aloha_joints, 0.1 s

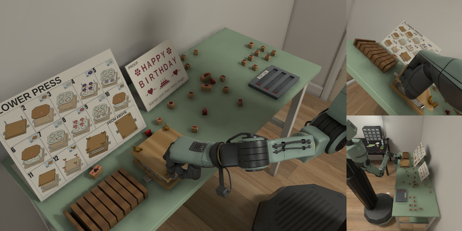R joints -87 21 95 -47 -80 53, 271 618 78, 31 19 -93, 83 42 36, 0, tips 28 53 96, 24 55 148, 8 53 89, -13 48 80. Torso joints 581. Base. Camera -180 922 823, 60 -41 -69, -57 -82 -1
[-1.518, 0.372, 1.652, -0.827, -1.401, 0.921, 0.00, 0.028, 0.053, 0.096, 0.024, 0.055, 0.148, 0.008, 0.053, 0.089, -0.013, 0.048, 0.080, 0.581, 0.000, 0.000, 0.000]

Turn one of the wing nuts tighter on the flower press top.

[-1.518, 0.380, 1.639, -0.828, -1.397, 0.925, 0.00, 0.028, 0.053, 0.096, 0.023, 0.061, 0.150, 0.008, 0.053, 0.089, -0.013, 0.048, 0.080, 0.581, 0.000, 0.000, 0.000]
